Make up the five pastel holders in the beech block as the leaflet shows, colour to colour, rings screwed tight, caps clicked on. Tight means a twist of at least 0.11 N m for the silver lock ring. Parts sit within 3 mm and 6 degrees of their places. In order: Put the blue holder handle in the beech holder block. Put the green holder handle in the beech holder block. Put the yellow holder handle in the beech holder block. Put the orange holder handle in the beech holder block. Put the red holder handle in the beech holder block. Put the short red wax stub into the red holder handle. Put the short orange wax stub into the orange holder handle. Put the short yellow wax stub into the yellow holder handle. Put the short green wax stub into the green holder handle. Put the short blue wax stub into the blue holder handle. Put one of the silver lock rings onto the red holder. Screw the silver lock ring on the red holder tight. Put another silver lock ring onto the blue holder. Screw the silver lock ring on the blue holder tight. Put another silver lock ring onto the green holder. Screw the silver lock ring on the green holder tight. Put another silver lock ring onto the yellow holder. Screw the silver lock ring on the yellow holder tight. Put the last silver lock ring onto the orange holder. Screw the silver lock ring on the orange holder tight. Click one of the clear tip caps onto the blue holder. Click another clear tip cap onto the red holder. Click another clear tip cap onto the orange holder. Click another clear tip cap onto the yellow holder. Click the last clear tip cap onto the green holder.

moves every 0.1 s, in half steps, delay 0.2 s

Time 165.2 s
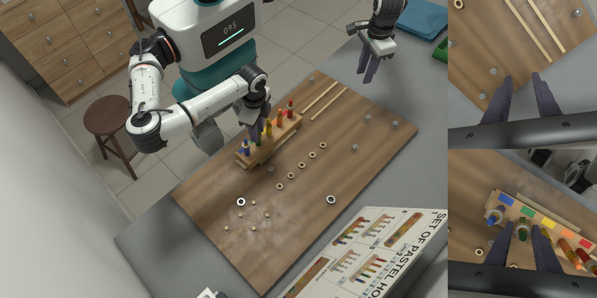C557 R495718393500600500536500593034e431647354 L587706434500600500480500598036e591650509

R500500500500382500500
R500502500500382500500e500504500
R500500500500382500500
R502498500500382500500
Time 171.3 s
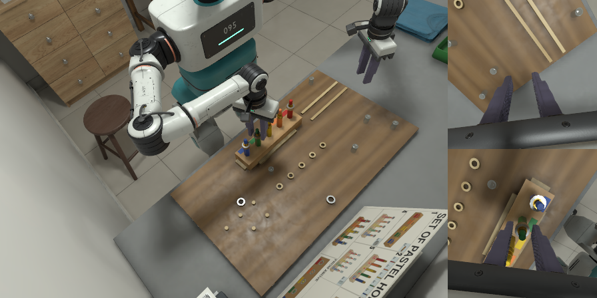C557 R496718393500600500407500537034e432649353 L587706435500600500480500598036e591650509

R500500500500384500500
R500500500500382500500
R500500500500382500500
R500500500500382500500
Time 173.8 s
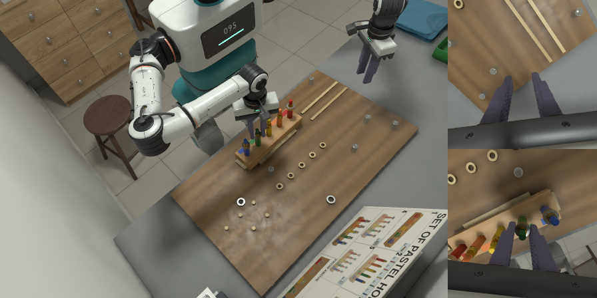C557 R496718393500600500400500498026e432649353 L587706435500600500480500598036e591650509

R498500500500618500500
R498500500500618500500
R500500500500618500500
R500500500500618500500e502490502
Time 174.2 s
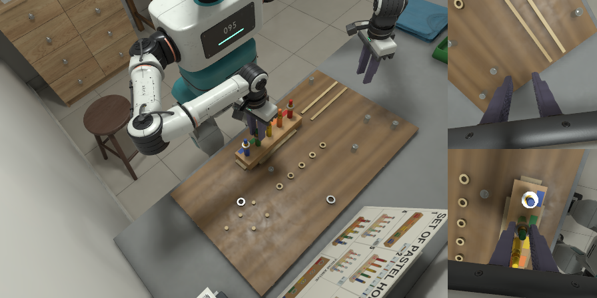C557 R496718393500600500445500583026e432648354 L587706434500600500480500598036e591650509

R498500500500618500500
R498500500500618500500
R500500500500618500500e498488500
R500500500502614500500
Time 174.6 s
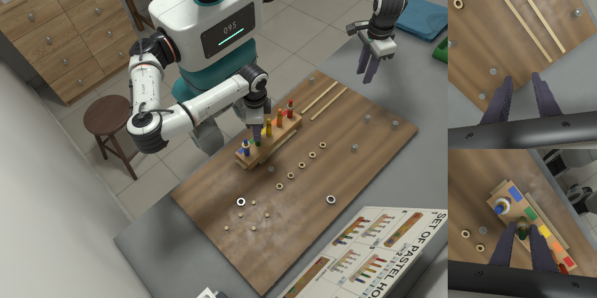C557 R496718393500600500520500598026e432647354 L587706435500600500480500598036e591650509

R500500500500596500500
R500500500500572500510
R500500500500540500508
hold
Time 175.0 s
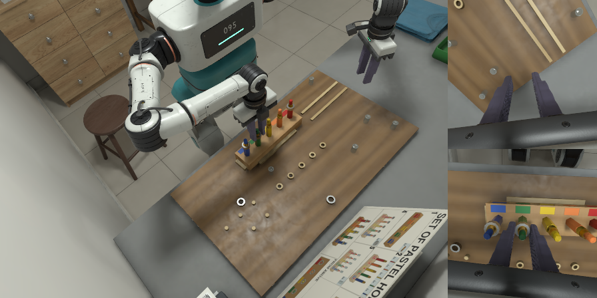C557 R496718393500600500588500547026e432645354 L587706434500600500480500598036e591650509

hold
R500500500500492500500
R500500500500454500500
R500500500500412500500
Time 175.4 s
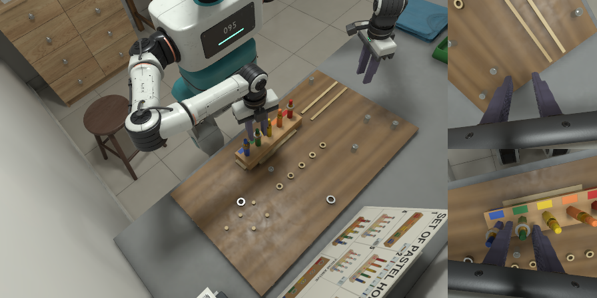C557 R496718393500600500593500536033e431645354 L587706435500600500480500598036e591650509

R500500500500392500500e500502500
R500502500500388500500
R500500500500388500500
R500500500500388500500
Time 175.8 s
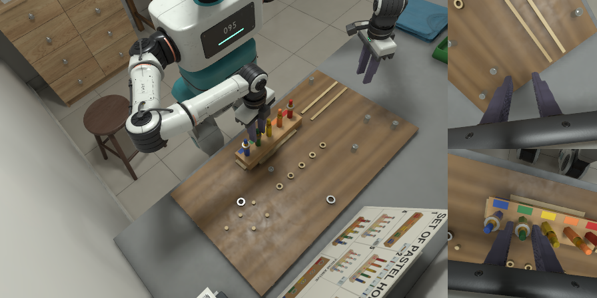C557 R496718393500600500560500580034e431646354 L587706435500600500480500598036e591650509

R500500500500390500500
R500500500500390500500
R500500500500388500500e500500500
R500500500500388500500
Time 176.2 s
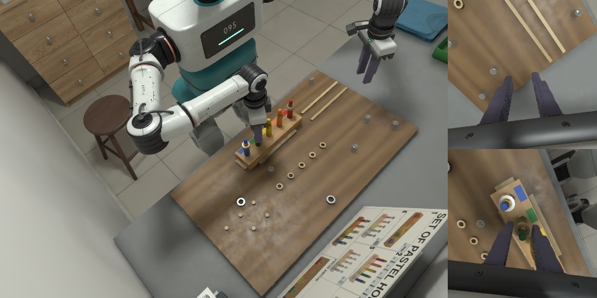C557 R496718393500600500470500595034e431648353 L587706435500600500480500598036e591650509

R500500500500388500500
R500500500500390500500
R500500500500390500500
R500500500500388500500
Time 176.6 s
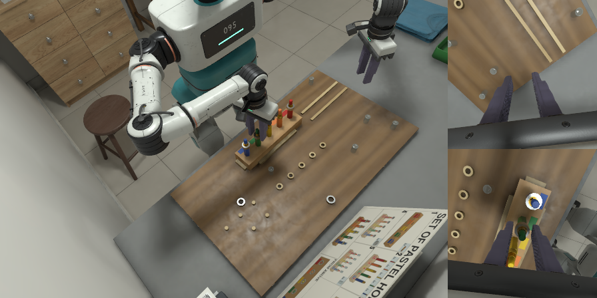C557 R496718393500600500413500550034e431649353 L587706435500600500480500598036e591650509

R500500500500388500500e500502500
R500500500500390500500
R500500500498390500500
R500500500498390500500
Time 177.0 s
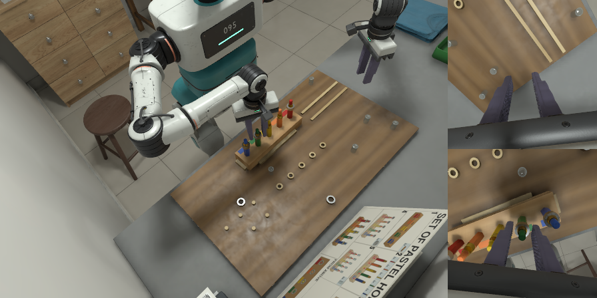C557 R496718393500600500405500469034e431650353 L587706434500600500480500598036e591650509

R500500500500396500500e500500500
R500500500500410500484
R500500500500446500500
hold
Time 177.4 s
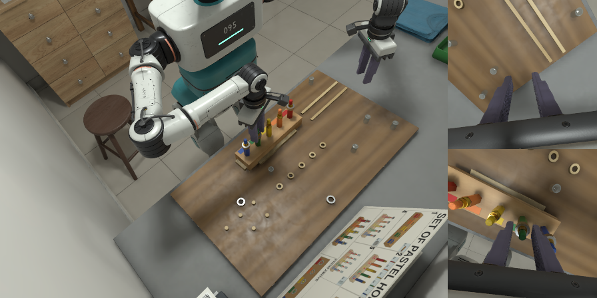C557 R496718393500600500458500409034e431651353 L587706435500600500480500598036e591650509

hold
hold
hold
hold
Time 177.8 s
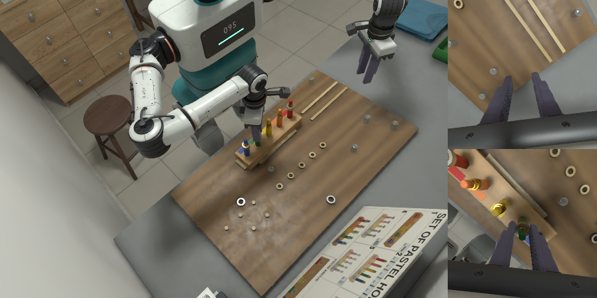C557 R496718393500600500481500402025e431651353 L587706435500600500480500598036e591650509

R500500500500500500504
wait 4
R500500500500544500500
R500500500500590500500
R500500500500608500500
R500502500500608500500e502490502
R500502500500608500500
